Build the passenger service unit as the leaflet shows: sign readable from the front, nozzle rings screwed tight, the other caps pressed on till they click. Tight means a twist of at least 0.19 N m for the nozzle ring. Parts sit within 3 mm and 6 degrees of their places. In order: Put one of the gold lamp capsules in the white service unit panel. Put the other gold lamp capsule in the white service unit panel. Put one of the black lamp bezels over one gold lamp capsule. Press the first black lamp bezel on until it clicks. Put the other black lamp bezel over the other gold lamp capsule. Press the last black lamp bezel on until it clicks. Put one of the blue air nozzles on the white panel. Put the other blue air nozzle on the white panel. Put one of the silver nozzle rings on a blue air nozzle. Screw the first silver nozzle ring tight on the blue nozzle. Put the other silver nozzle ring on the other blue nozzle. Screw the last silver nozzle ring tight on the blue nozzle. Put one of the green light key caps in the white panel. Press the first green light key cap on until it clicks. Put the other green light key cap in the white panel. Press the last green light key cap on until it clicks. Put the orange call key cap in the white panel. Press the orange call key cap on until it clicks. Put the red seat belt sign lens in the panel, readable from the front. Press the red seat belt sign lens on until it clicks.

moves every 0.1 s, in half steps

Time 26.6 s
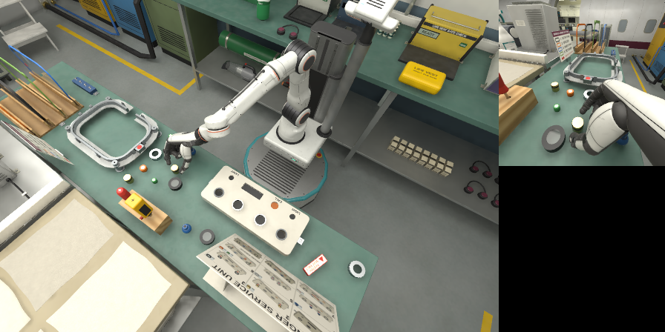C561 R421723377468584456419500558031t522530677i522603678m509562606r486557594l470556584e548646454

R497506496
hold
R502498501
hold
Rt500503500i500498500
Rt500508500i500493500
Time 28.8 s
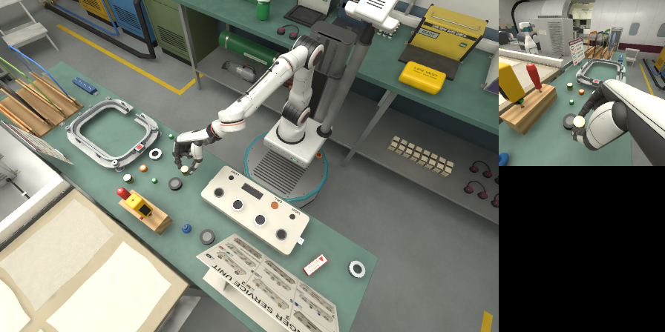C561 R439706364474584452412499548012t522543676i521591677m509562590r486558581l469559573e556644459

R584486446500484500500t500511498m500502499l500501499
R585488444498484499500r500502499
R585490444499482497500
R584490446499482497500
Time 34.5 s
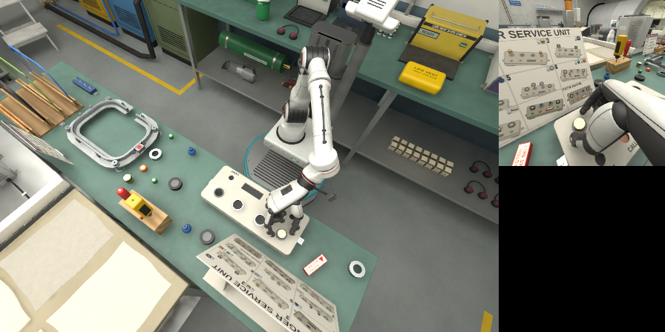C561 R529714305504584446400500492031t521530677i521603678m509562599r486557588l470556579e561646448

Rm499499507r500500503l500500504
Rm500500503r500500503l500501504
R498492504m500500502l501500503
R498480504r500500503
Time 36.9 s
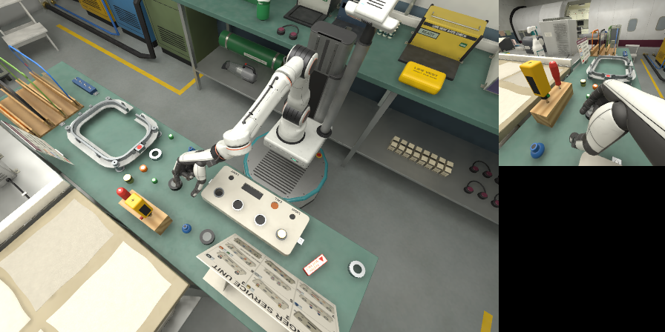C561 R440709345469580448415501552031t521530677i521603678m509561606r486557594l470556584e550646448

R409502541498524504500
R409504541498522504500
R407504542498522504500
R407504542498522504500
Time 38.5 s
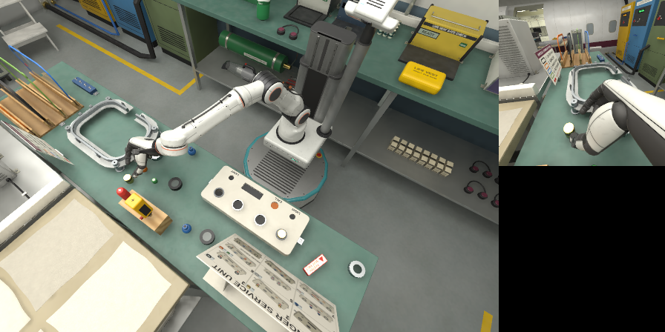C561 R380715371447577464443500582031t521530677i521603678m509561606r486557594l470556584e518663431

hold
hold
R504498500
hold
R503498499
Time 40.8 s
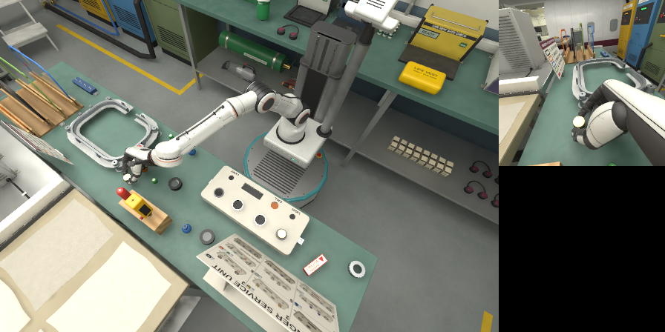C561 R373723365447577464443500582014t521542677i522593678m509561606r486557594l470556584e512670426

Rt500504499i500495499m500501498r500501498l500500498
Rt501509497i502491497m500499495r500500496l500500496
Rt501511497i502489497m500499495r500500496l501500496
R502492501t501512497i502488497m500500495r500500496l501501496
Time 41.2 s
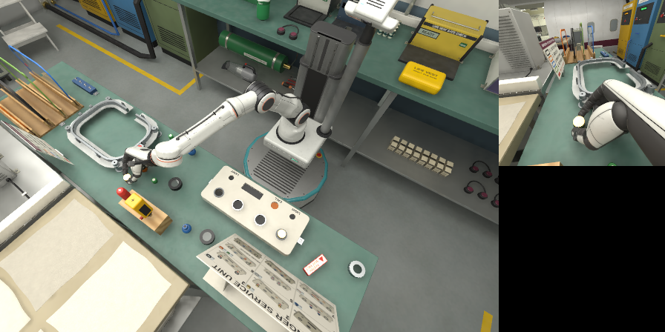C561 R373723365447577464443500582012t522543676i522591678m509561601r486557590l470556581e512670426

R504482500m500500495r500500496l501501496
R514468498500498500500m500500495r500500496
R530458498500496500500i501489497m500500496r500501496l500501497
R553454493500492500500m500500496r499501496l500501497
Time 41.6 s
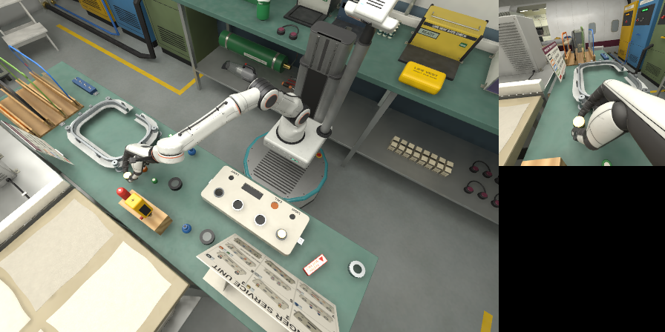C561 R378717364448577462441500581012t521543676i522591678m509561595r486557585l470557576e514668427

R575458489500488500500m500500496r499501496l500501497
R590466485500486500500m500500496r499501496l500501497
R595474486500486500500
R595480486499486497500m500502498r500502498l500501498
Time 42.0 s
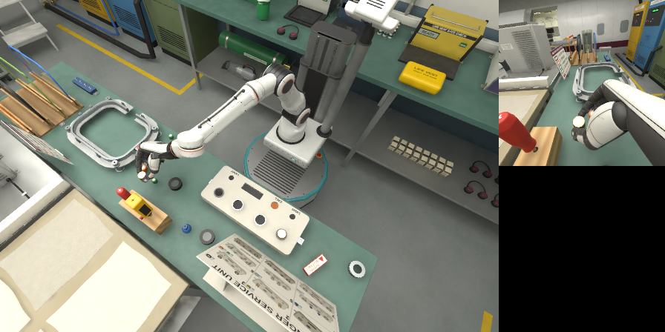C561 R395711361451576458434499575012t521543676i522591678m510561591r486558581l469559573e528656434

R595484486499484497500
R598486485501484498500
R598486485501484498500m500501499r499502499
R595486486501482498500
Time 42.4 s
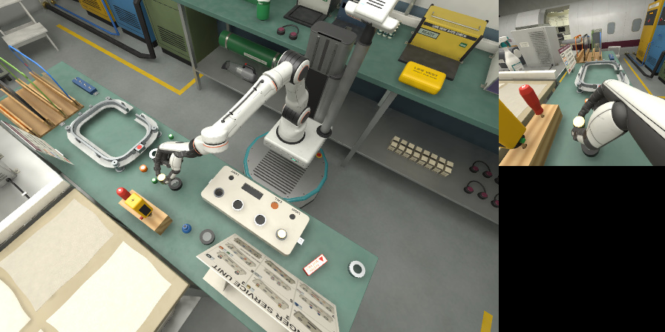C561 R419707357457576452425499566013t521543676i522591678m510564589r486560580l469559572e542649443

R595486486501482498500
R598484485499484497500
R598484485499484497500
R595486486501484498500
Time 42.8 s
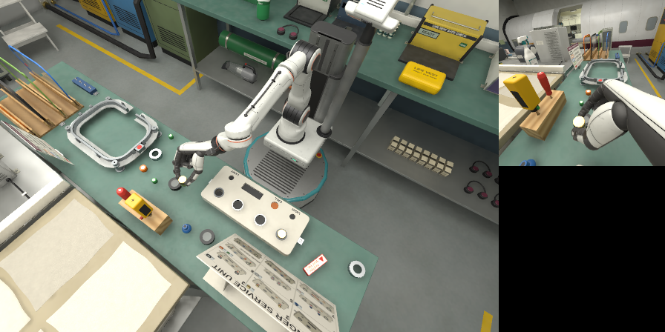C561 R440704353463576447418499557013t521543676i522591678m510564589r485561580l469559572e553645453

R595488486501484498500
R596492484501484498500
R596496484501484498500
R589504485499486497500
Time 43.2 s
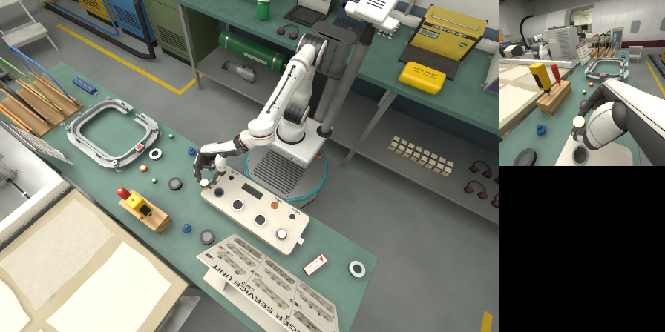C561 R459703350468576444412499548013t521543676i522591678m510564589r485561580l469559572e560644462

R573512488499488497500
R551520492502492496500
R527524496
R510518498499496497500
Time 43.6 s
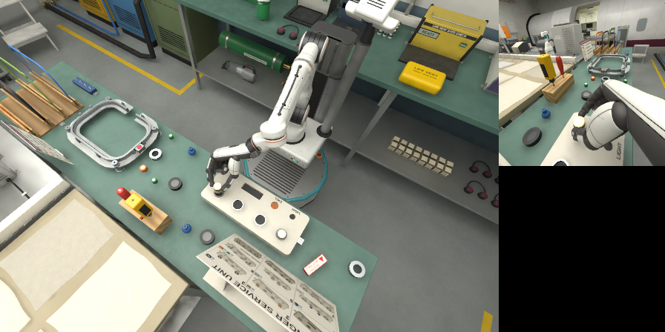C561 R471708347472577442410500543013t521543676i522591678m510564589r485561580l469559572e562644466

R502510501
hold
hold
R500498500
hold
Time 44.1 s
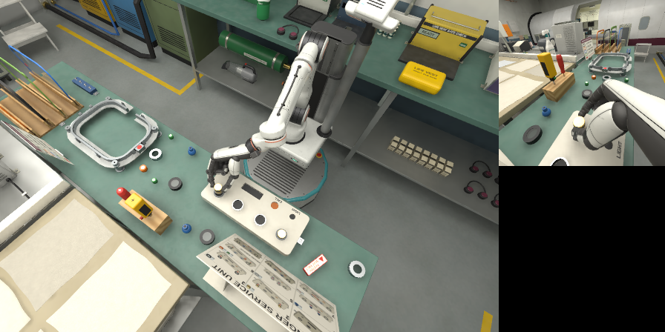C561 R471708347473577442409500542013t521543676i522591678m510564589r485561580l469559572e562644467

R497498501
hold
hold
hold
R500500500
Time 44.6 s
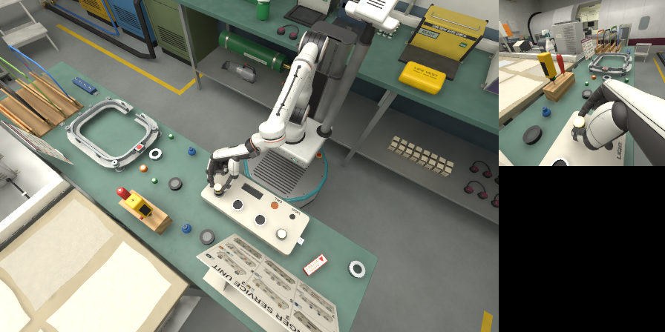C561 R471708347473577442409500542013t521543676i522591678m510564589r485561580l469559572e562644466

R502502496
R503504495
R501506498
R499510502
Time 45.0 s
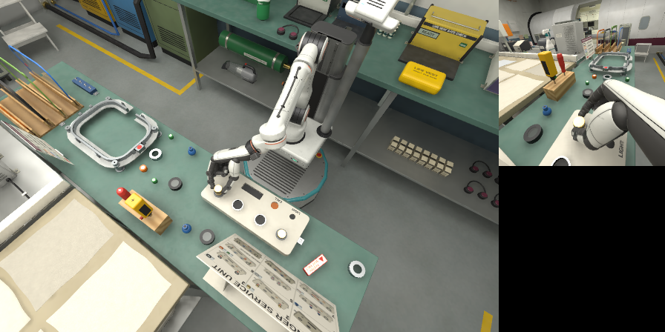C561 R471710346473577442409500542013t521543676i522591678m510564589r485561580l469559572e562644466

R499510502
R499510502
R501510503
R501512503
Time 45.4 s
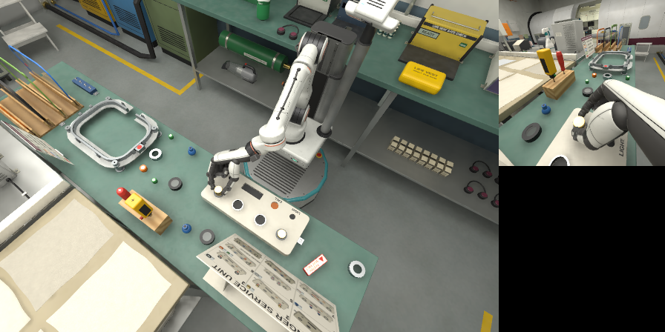C561 R471712346473577442409500542013t521543676i522591678m510564589r485561580l469559572e562644465

R500510500
R500510500
R501508503
R501504503
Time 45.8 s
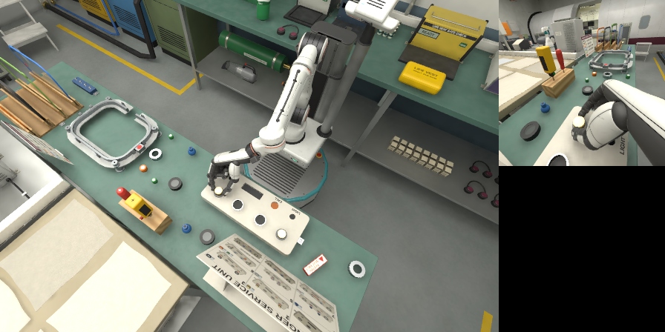C561 R471714346473577442409500542013t521543676i522591678m510564589r485561580l469559572e562644465

hold
R500500500
hold
hold
Rt502511497i501490497
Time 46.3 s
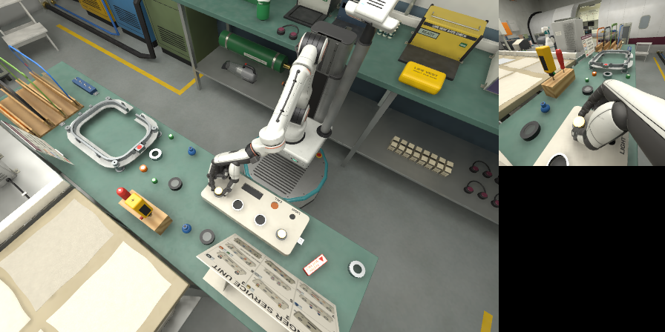C561 R471714346473577442409500542013t521543676i522591678m510564589r485561580l469559572e562644465

Rt501505499i501495499
Rt500499500i501500500
Ri500501500
Rt500498500i500501500
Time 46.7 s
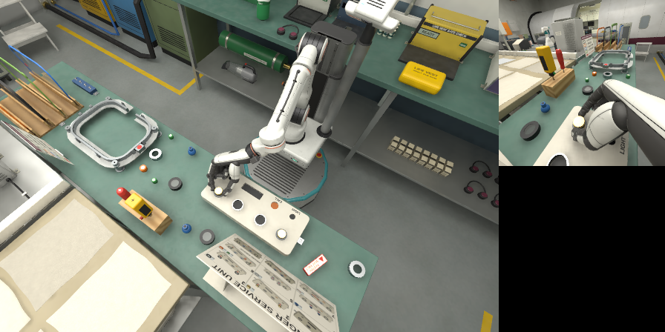C561 R471714346473577442409500542015t521542676i522593678m510564589r485561580l469559572e562644465

Rt500498500i500502500
Rt500497500i500503500
Rt500493500i500506500m500498507r500500504l500499502
Ri499505500m500497510r500499506l501497508
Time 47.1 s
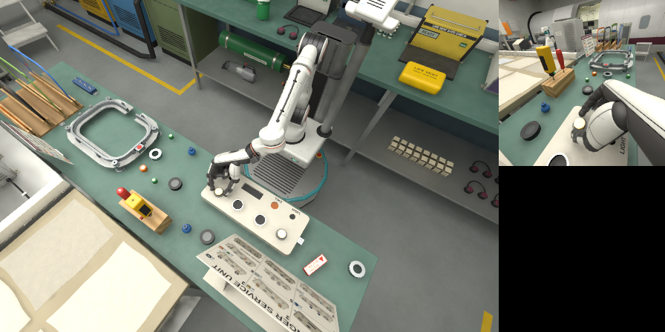C561 R471714346473577442409500542019t521539676i522595678m510564589r485561580l469559572e562644465

Rt500495500m499497511r501497510l500498506
Rm499500509l501497505
Rm500500503r500500504l501498504
Rm500501503r500500503l502498504
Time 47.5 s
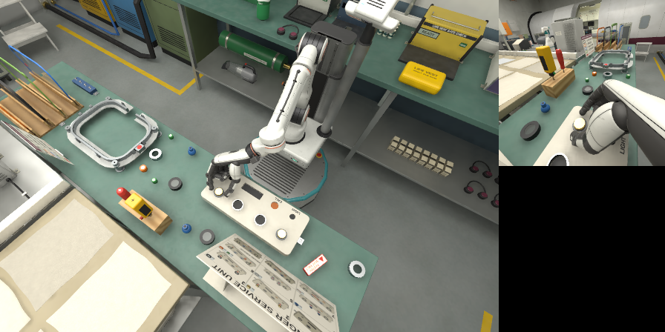C561 R471714346473577442409500542026t521533676i521600678m509561602r486558590l469555580e562644465

Rm500501503r500500503l501500503
hold
Rr500499502l500501502
hold
hold
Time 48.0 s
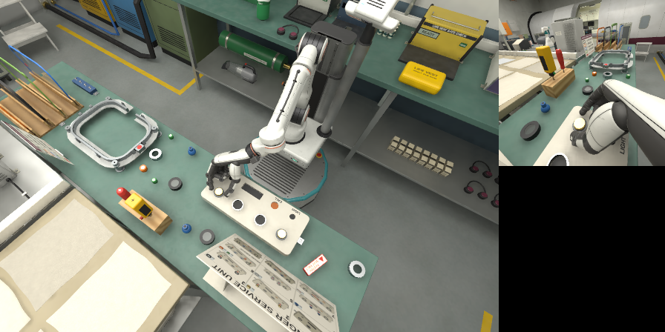C561 R471714346473577442409500542026t521533676i521600678m509562605r486557594l470555584e562644465

hold
R498500504
hold
hold
R502496501t500499500i500501500
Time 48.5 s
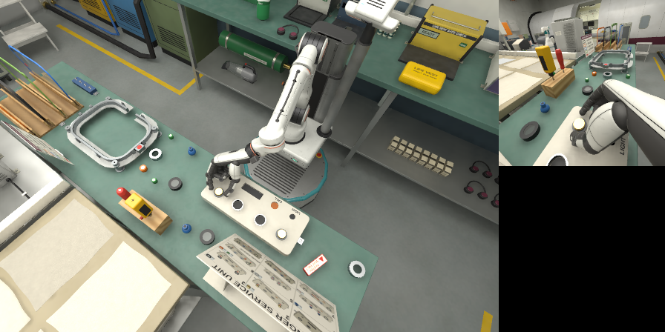C561 R471715347473577442409500542026t521533676i521600678m509562605r486557594l470555584e562644465

R502486501t500493500i500507500
R499476497t500488500i500512500
R491468482502492501500t501486500i500513500
R482468461504482500500
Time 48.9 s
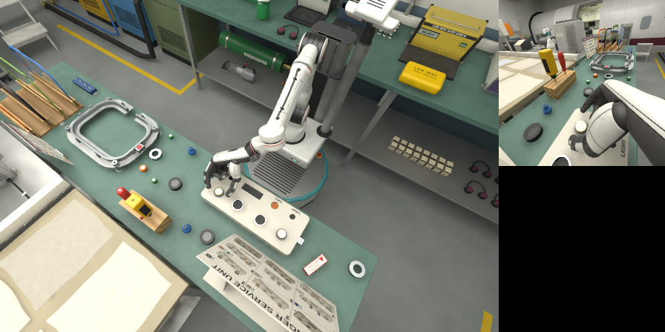C561 R470710345474577441408500540043t521523676i521611678m509562605r486557594l470555584e561644464

R472484436506468496500t500495500
R464504417508456497500
R460516412509452500500
R462518416506452501500
